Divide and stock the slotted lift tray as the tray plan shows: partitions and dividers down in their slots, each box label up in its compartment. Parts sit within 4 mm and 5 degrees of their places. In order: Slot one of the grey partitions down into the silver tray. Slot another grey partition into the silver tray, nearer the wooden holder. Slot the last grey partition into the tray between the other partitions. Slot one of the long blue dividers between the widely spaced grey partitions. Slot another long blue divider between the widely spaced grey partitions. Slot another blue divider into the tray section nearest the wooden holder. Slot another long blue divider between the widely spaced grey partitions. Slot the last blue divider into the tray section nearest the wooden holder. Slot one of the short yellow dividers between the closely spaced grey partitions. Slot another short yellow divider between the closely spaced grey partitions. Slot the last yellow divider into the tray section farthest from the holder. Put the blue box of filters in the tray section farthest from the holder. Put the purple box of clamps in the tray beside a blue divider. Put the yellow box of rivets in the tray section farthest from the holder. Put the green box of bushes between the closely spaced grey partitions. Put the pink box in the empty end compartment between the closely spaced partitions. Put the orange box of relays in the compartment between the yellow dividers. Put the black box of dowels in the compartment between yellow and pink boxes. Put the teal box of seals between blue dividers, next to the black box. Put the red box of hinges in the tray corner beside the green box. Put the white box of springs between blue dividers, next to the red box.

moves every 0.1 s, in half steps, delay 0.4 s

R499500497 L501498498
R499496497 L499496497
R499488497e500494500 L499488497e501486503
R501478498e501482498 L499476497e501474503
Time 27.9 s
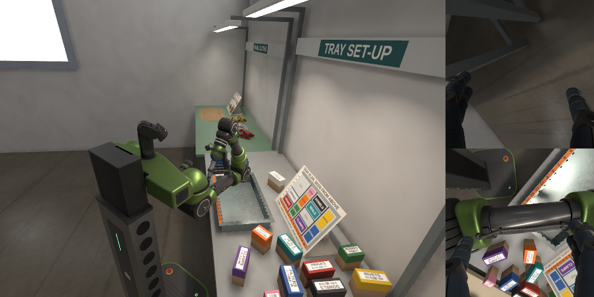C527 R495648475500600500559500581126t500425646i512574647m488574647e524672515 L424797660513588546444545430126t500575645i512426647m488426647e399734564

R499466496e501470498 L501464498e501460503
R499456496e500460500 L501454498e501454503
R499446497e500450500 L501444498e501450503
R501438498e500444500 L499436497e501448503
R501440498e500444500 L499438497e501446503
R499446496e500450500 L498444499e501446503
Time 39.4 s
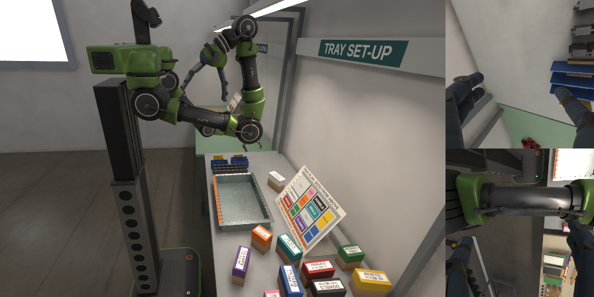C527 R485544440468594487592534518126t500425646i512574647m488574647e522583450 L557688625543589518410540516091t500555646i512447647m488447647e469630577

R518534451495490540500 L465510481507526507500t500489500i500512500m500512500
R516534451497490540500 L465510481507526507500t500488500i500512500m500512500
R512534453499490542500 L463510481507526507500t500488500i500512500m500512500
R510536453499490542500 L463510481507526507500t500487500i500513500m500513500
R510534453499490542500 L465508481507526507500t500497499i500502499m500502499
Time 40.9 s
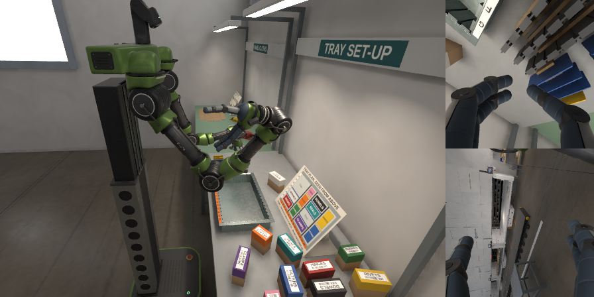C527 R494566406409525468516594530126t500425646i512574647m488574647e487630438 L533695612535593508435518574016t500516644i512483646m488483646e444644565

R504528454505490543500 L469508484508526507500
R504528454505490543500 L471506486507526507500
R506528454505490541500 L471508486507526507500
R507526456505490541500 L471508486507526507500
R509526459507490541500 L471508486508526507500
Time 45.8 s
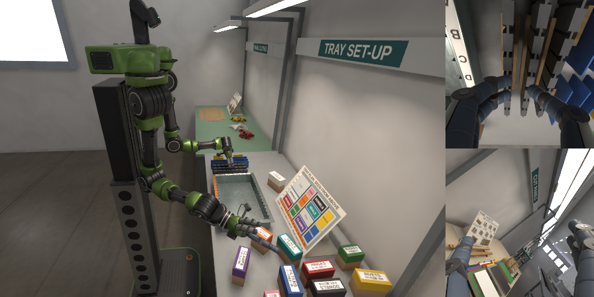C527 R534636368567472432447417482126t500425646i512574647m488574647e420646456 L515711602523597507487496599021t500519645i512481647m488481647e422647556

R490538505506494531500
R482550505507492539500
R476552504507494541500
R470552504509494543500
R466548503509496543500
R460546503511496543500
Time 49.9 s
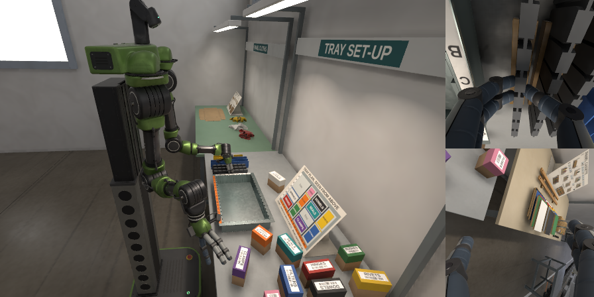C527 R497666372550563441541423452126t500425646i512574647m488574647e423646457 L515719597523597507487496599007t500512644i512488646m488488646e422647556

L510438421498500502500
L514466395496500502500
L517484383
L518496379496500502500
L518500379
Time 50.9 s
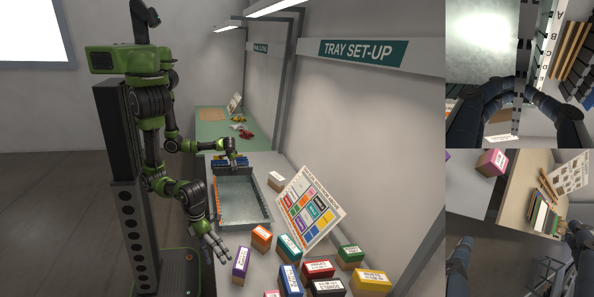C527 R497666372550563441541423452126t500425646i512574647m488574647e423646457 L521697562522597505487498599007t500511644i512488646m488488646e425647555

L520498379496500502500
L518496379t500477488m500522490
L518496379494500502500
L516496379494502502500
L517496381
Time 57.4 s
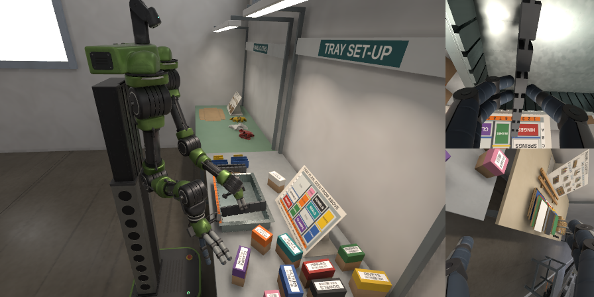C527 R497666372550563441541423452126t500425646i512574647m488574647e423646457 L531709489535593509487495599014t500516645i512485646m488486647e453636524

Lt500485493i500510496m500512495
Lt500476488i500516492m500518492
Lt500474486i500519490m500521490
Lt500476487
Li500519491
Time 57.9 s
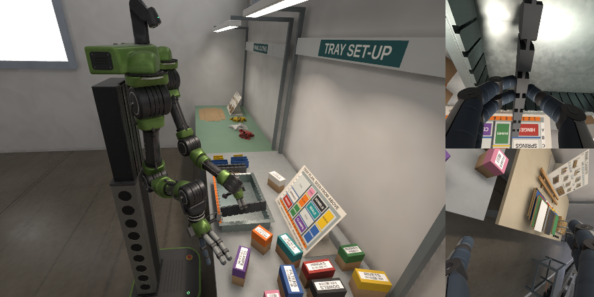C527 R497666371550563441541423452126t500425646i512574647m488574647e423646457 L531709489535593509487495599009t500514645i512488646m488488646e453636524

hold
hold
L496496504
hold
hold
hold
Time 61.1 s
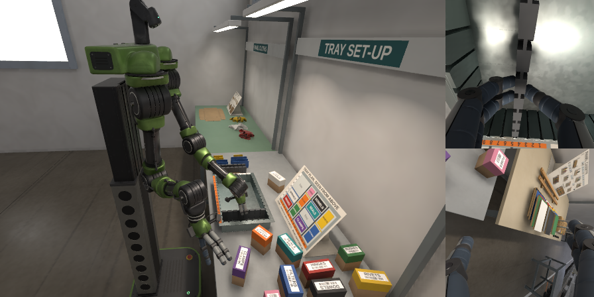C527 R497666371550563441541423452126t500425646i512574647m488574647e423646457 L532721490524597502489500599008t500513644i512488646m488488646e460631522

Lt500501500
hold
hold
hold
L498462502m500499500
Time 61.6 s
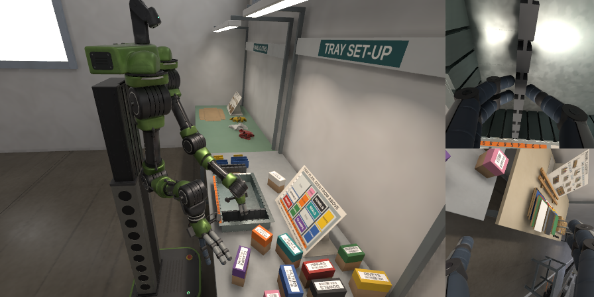C527 R497666371550563441541423452126t500425646i512574647m488574647e423646457 L532721490524597502489501599014t500516644i512484646m488485646e460631522

L497428508t500502500i500498500m500497500
L493418534t500503501
L487436567500498504500i500498500
L482462597502498506500t500502501
L481484615501500508500
L478498623501500508500
L478502625502500506500
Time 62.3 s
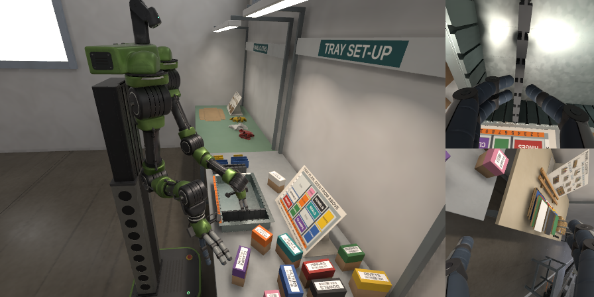C527 R497666371550563441541423452126t500425646i512574647m488574647e423646457 L532710493524597502489501599018t500518645i512483646m488482646e454637529

L478500623502498506500
L478500623502498506500
L478500623501498508500
L478502623501500508500
L480500623502500506500
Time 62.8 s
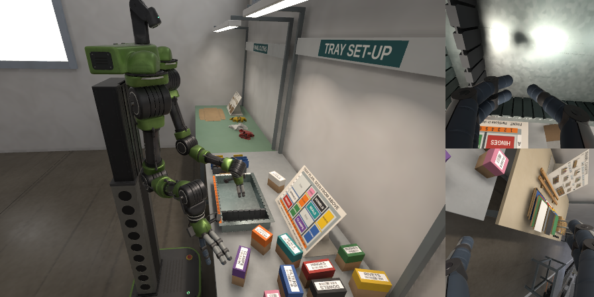C527 R497666372550563441541423452126t500425646i512574647m488574647e423646457 L527707519518598502488500599020t500519646i512482646m488482646e443644543

L480500623502500506500
L480500623502500506500
L478502623502498506500
L478502623502498506500
L478500621504500506500
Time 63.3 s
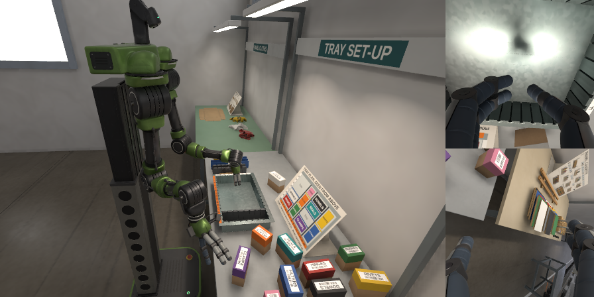C527 R497666372550563441541423452126t500425646i512574647m488574647e423646457 L523707547512599502488499599020t500519646i512482646m488482646e435646552

L480500621503500508500
L480500621
L480500623502498506500
L481502619502498506500
L483512609502500506500
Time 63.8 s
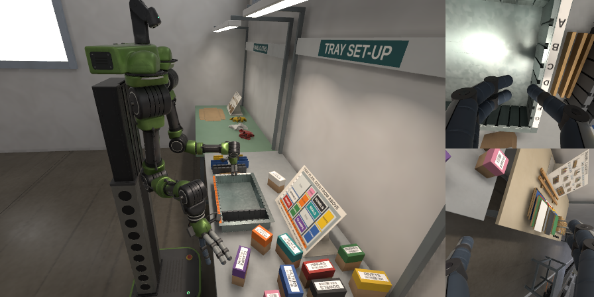C527 R497666372550563441541423452126t500425646i512574647m488574647e423646457 L518708575506600503487498599020t500519646i512482646m488482646e431647556

L485522591502500506500
L489518557
L496508526
hold
hold
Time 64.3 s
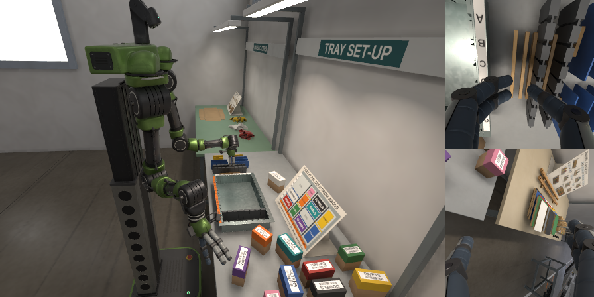C527 R497666372550563441541423452126t500425646i512574647m488574647e423646457 L514709602501600503487498599020t500519646i512482646m488482646e434646560

hold
hold
hold
L498500498
hold
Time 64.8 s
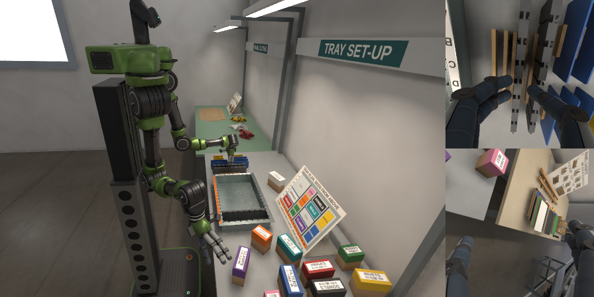C527 R497666372550563441541423452126t500425646i512574647m488574647e423646457 L514711607500600503487497599020t500519646i512482646m488482646e435646561

L498500498
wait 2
L502514498502500500500
L504528498
L502542498
L500544500t500496500i500504500m500504500
L498536500t500495500m500505500
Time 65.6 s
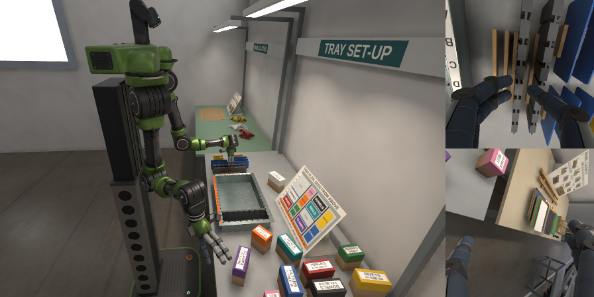C527 R497666372550563441541423452126t500425646i512574647m488574647e423646457 L514711607500600503487497599020t500519646i512482646m488482646e435646561

L498522500t500495500i500504500
Lt500495500i500504500m500505500
L498502500t500495500i500504500m500505500
Lt500499500i500499500m500501500
Lt500489495i500507497m500507497
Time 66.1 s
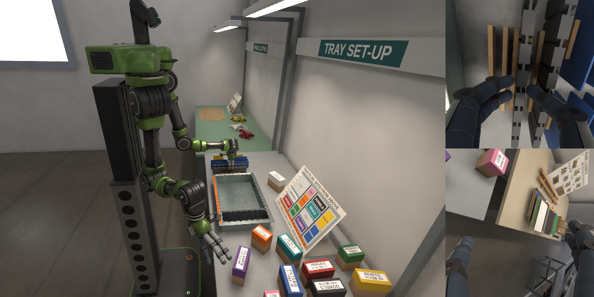C527 R497666372550563441541423452126t500425646i512574647m488574647e423646457 L514720607499600504487496599014t500515646i512485646m488485647e437646561

Lt500480489i500515493m500515493
Lt500474484i500521490m500521489
Lt500475486m500521490
L498492500
L498460500t500477487
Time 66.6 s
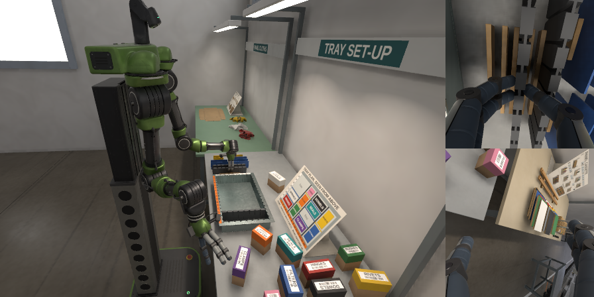C527 R497666372550563441541423452126t500425646i512574647m488574647e423646457 L514721607499600504487496599008t500512645i512487646m488487647e437646561

L498422500
L500396496
L501392484
L506412454498500502500
L512438423496500502500
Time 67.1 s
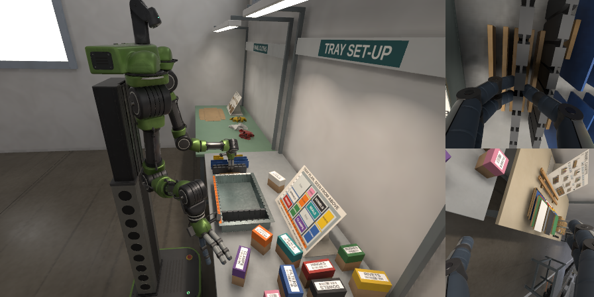C527 R497666372550563441541423452126t500425646i512574647m488574647e423646457 L514715607500600504487496599007t500511644i512487646m488487646e436646561

L518466397494500504500
L519486385494500504500
L519496381494500504500
L519498381494500504500
L521498381494500504500
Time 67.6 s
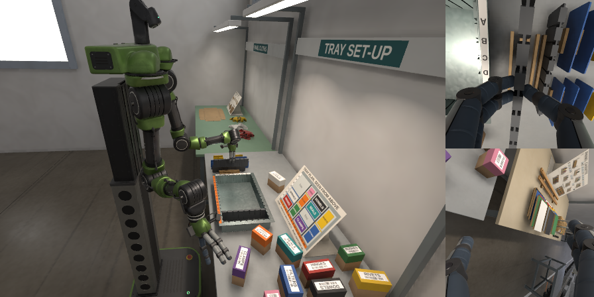C527 R497666372550563441541423452126t500425646i512574647m488574647e423646457 L517697595499600503487497599007t500511644i512487646m488487646e435646559

L521498381492500501500
L520498379492500501500
L519498383494500504500
L516506399494500504500t500477488m500522489
L512514421
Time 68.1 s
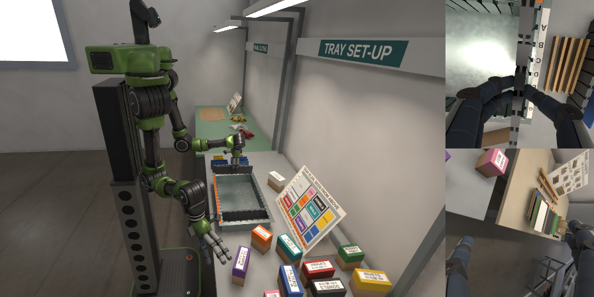C527 R497666372550563441541423452126t500425646i512574647m488574647e423646457 L522697567497600499487501599007t500511644i512487646m488487646e439645555

L506514452
hold
L498500496
L498498502498500500500
hold
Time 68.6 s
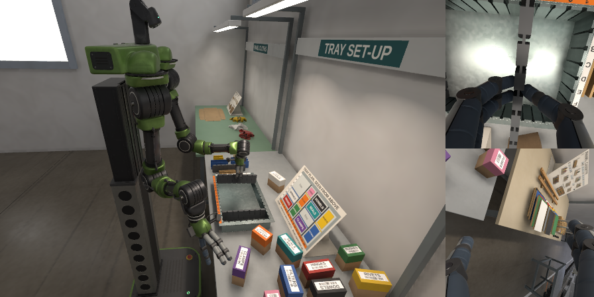C527 R497666371550563441541423452126t500425646i512574647m488574647e423646457 L525699546495600495487504599007t500511644i512487646m488487646e446644550

L498500502
L498506502498498500500
L498514504496498500500
L498518504
L498518504498500498500
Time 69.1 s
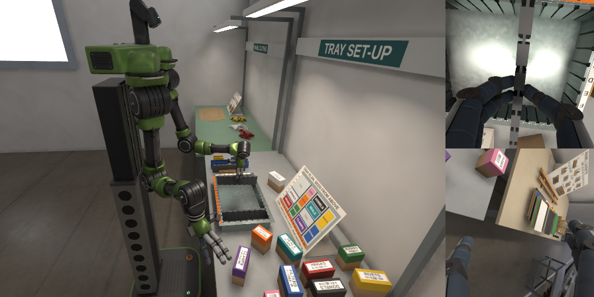C527 R497666372550563441541423452126t500425646i512574647m488574647e423646457 L525699545495600494487505599007t500511644i512487646m488487646e446643550

L496518502501500492500
L496520502501500488500
L494528500501500490500
L496538500500500494500
L496550500
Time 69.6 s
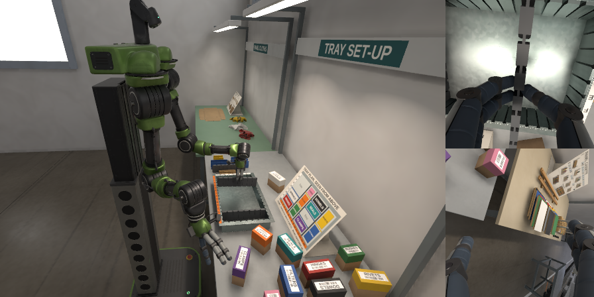C527 R497666372550563441541423452126t500425646i512574647m488574647e423646457 L525703546496600493486507599007t500511644i512487646m488487646e445644550

L496554500
L498550500
L498544500t500478489i500521490
L498530500
L496520500t500483492i500516493m500517492
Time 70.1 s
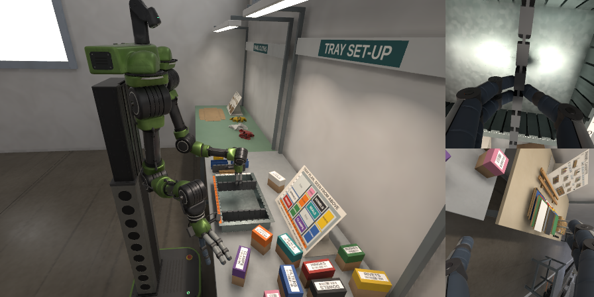C527 R497666372550563441541423452126t500425646i512574647m488574647e423646457 L525713546501600493486507599007t500511644i512487646m488487646e443644550

Lt500494498i500506498m500506498
Lt500501500i500499500m500499500
L498502502t500502500i500498500m500498500
L498502502t500503500i500497500m500497500
hold
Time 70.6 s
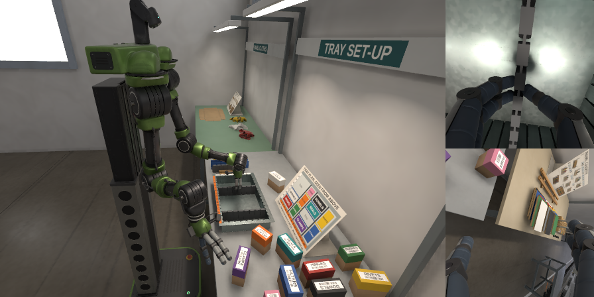C527 R497666372550563441541423452126t500425646i512574647m488574647e423646457 L525720545501600493486507599008t500511645i512487646m488487646e444644550

Li500498500
Lt500502500i500499500m500499500
Lt500503500
hold
hold
Lt500501501
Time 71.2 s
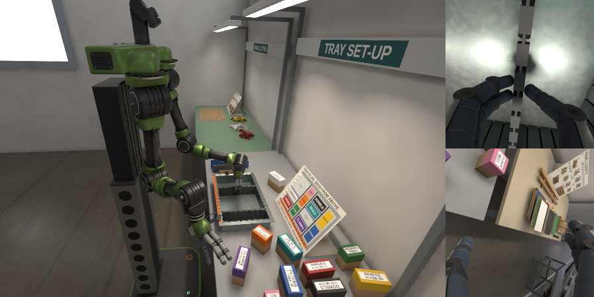C527 R497666372550563441541423452126t500425646i512574647m488574647e423646457 L525721546501600493486507599015t500515645i512483646m488483647e445644550

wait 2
L498464502i500499500
L497432508t500501500i500498500m500498500
L491422533502500498500
L485440565504500498500m500499500
L480466595504500496500
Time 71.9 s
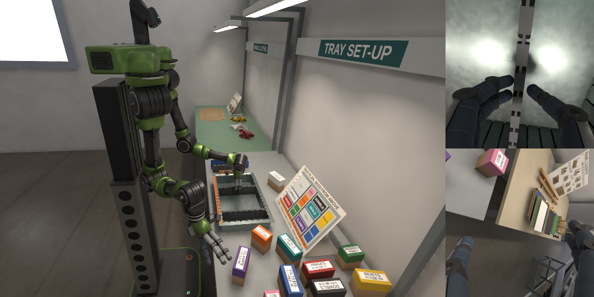C527 R497666372550563441541423452126t500425646i512574647m488574647e423646457 L525719546501600493486507599019t500518646i512483646m488483647e444644550

L479486611504500494500
L477498619506500494500
L476502621506500494500
L477502619506500494500
L477502619508500495500
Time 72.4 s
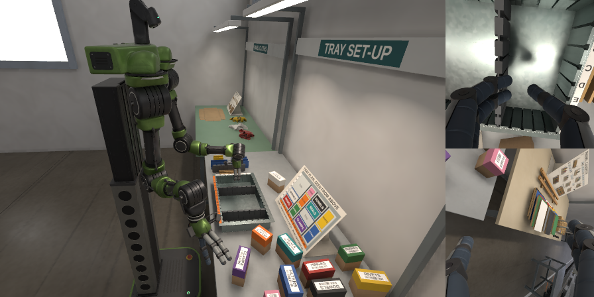C527 R497666372550563441541423452126t500425646i512574647m488574647e423646457 L522707561503600495487505599021t500519646i512481646m488482647e437646554

L477502619508500495500
L477502619508500495500
L477502619506500494500
L477504617506500494500
L480514605506500494500
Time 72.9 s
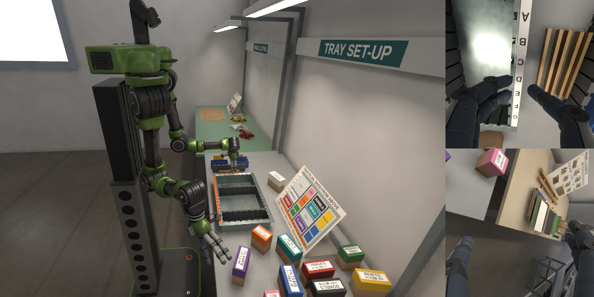C527 R497666372550563441541423452126t500425646i512574647m488574647e423646457 L517708588507600500487501599021t500519646i512481646m488482647e431647557

L483522589506500494500
L490518555
L494508524504500498500
hold
hold
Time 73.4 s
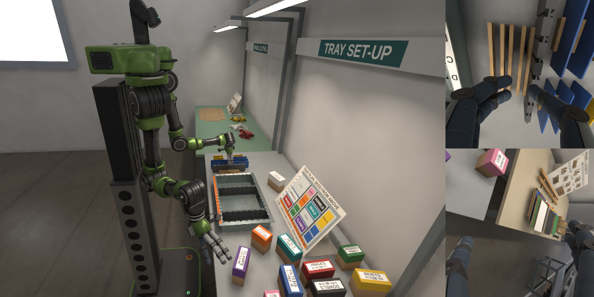C527 R497666372550563441541423452126t500425646i512574647m488574647e423646457 L513710613511599504487498599021t500519646i512481646m488482647e430647560

hold
L500514500
L500528502
L500542502
L500544500t500495500i500504500m500505500
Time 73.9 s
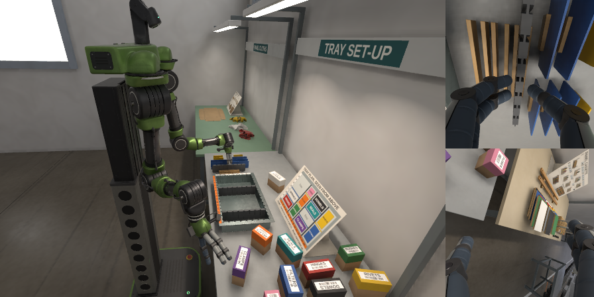C527 R497666372550563441541423452126t500425646i512574647m488574647e423646457 L512711616511599505487496599021t500519646i512481646m488482647e430647560

L498536500t500494500
L498522500t500494500i500504500m500505500
Lt500494500i500505500m500506500
Lt500499500m500506500
L498500498i500502500m500500499
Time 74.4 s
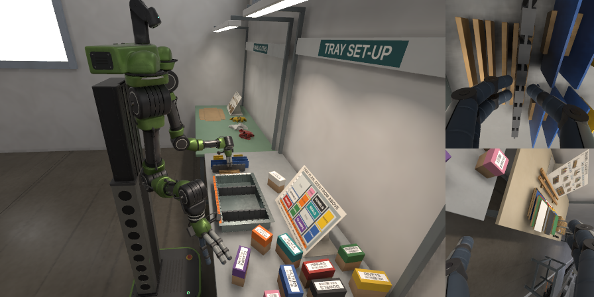C527 R497666372550563441541423452126t500425646i512574647m488574647e423646457 L513720617511599505487496599015t500516646i512484646m488485647e432646561

Lt500488494i500506497m500508496
Lt500477489i500513494m500515493
Lt500472484i500519491m500521490
Lm500522490
L498492500t500475486i500520491
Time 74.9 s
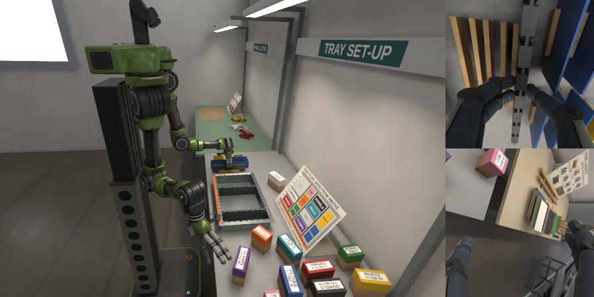C527 R497666372550563441541423452126t500425646i512574647m488574647e423646457 L513721617512599505487496599009t500514646i512487646m488487647e432646561

L498456502
L498416500
L501390492
L500390476
L507414442
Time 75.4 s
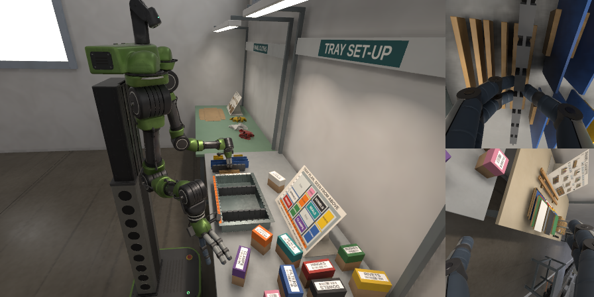C527 R497666372550563441541423452126t500425646i512574647m488574647e423646457 L513719617511599505487496599007t500511645i512487646m488487647e432647561

L513444407498500502500
L519472383496500502500
L520488373494502502500
L520496369
L518498369494502502500
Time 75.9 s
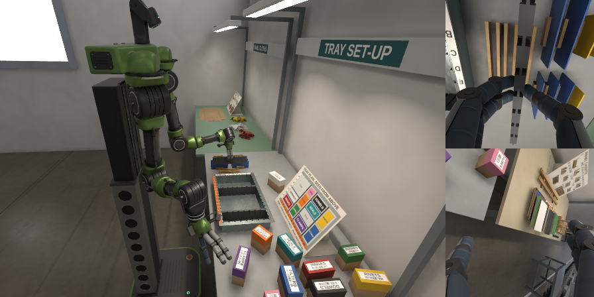C527 R497665372550563441541423452126t500425646i512574647m488574647e423646457 L514698608512599505487496599007t500511644i512487646m488487647e428647559

L518498369494500502500
L520498371494500502500
L520500371494500502500
L520500369494500502500
L520498369494502502500
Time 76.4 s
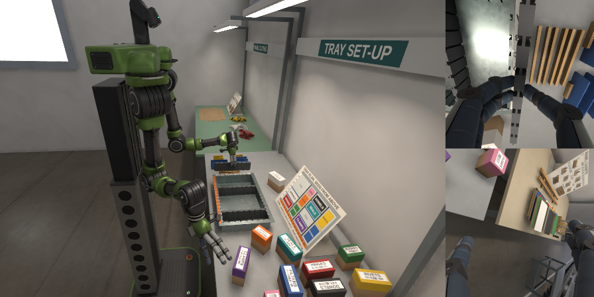C527 R497666372550563441541423452126t500425646i512574647m488574647e423646457 L519697578511599502488499599007t500511644i512487646m488487647e429647556

L520498369494502502500
L520498371494500502500
L518498373494500504500
L517506389496500504500
L513514411498500504500
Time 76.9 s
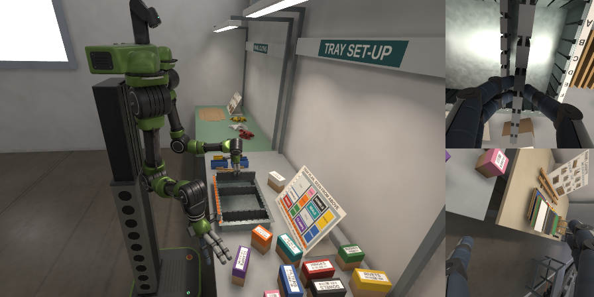C527 R497666372550563441541423452126t500425646i512574647m488574647e423646457 L524697549510600499488502599007t500511644i512487646m488487647e437646551

L506514446
hold
L498500496t500476487i500521490m500523489
L498498502498500500500
hold
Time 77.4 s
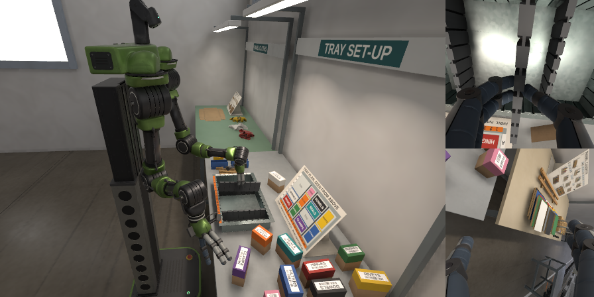C527 R497666371550563441541423452126t500425646i512574647m488574647e423646457 L528699525507600497488504599007t500511644i512487646m488487647e446643544

L498498502498500500500
L498504502496498500500
L498512504496498500500
L498516504
L498516504498500498500
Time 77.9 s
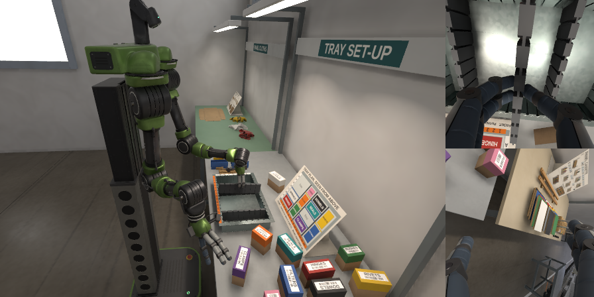C527 R497666372550563441541423452126t500425646i512574647m488574647e423646457 L528699524507600496488505599007t500511645i512487646m488487647e447643544

L496518502501500492500
L494520502501500488500
L494530500501500490500
L496538502500500494500
L496550502
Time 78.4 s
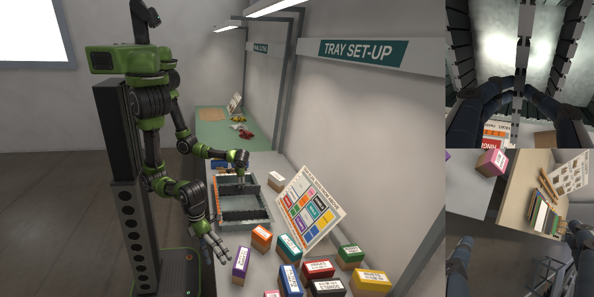C527 R497666372550563441541423452126t500425646i512574647m488574647e423646457 L528703525509599494487507599007t500511645i512487646m488487647e446643544

L498552500
L498550500
L496542500t500477488
L496532502
L496520502t500482492i500516493m500518492
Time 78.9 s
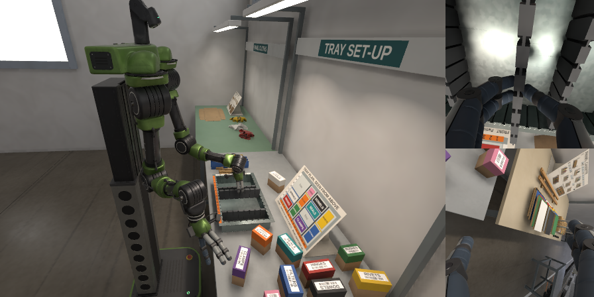C527 R497666372550563441541423452126t500425646i512574647m488574647e423646457 L528713525513599495487507599007t500511645i512487646m488487647e444644545

L498510502t500494498i500506498m500506498
Lt500501500i500499500m500499500
Lt500502500i500498500m500498500
Lt500503500i500497500m500497500
Lt500503500i500497500m500497500
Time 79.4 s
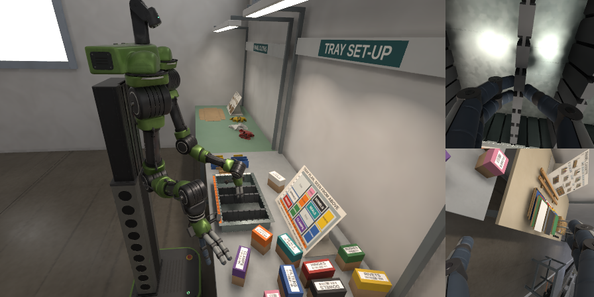C527 R497666372550563441541423452126t500425646i512574647m488574647e423646457 L527720525513599495487507599008t500511645i512487646m488487647e445643544

hold
Lt500502500i500499500
Lt500502500
Lt500502500
L498498500t500502500
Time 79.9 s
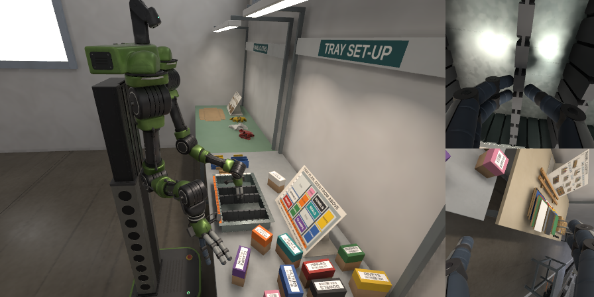C527 R497666372550563441541423452126t500425646i512574647m488574647e423646457 L527721525513599495487507599017t500516645i512483647m488483647e445643544

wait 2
L498464502
L499430510t500497500i500503500m500503499
L501422536t500497499i500503499m500504498
L503440568502500502500t500498500i500502500m500503499
L506468597502500504500t500496499i500503499m500504499
L507488615502500504500t500500501i500501501m500500501
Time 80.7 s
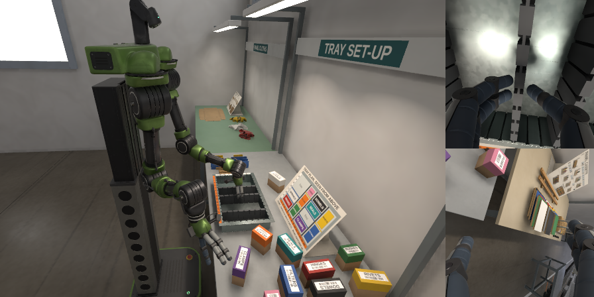C527 R497666372550563441541423452126t500425646i512574647m488574647e423646457 L528715525513599495487507599018t500518645i512483647m488483647e444644545

L508498621502500504500t500497499i500503499m500502500
L508500623504500504500t500501501i500499501m500499501
L508500623504500504500i500499500
L506502621504500504500
L508500621
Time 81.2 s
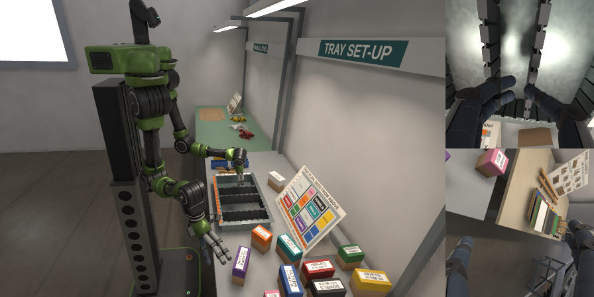C527 R497666372550563441541423452126t500425646i512574647m488574647e423646457 L529707546511599495487506599011t500515645i512486646m488486646e441645551

L508500621502500504500
L508500621
L508500621504500504500
L508502621
L508500621504498504500
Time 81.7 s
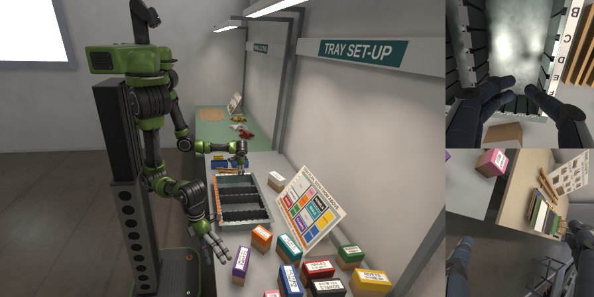C527 R497666372550563441541423452126t500425646i512574647m488574647e423646457 L532708574507600496487505599013t500515646i512486646m488486647e444644556

L506500621504498504500
L508500621
L508500621504500502500
L509502619504500502500
L508510607504500504500
